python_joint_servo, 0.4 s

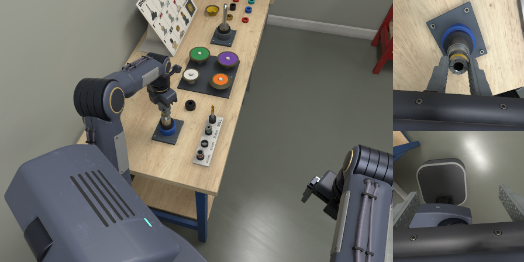R joints -6 9 16 85 -21 94 22, 401 -194 327, 0 0 -100, 0 -100 0, 110. L joints 9 21 -22 87 -11 64 -25, 436 449 139, 0 0 -100, 0 -100 0, 26. Torso joints 521. Base. Camera 15 -172 1030, 40 42 -81, 71 -71 -3
right.servo_j([-0.101, 0.151, 0.285, 1.484, -0.366, 1.645, 0.384])
right.gripper.move(0.110)
left.servo_j([0.163, 0.373, -0.381, 1.514, -0.194, 1.112, -0.438])
left.gripper.move(0.026)
torso.move(0.521)
base.move(0.000, 0.000, 0.000)

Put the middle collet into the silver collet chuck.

left.servo_j([0.171, 0.385, -0.381, 1.528, -0.190, 1.084, -0.440])
left.gripper.move(0.017)
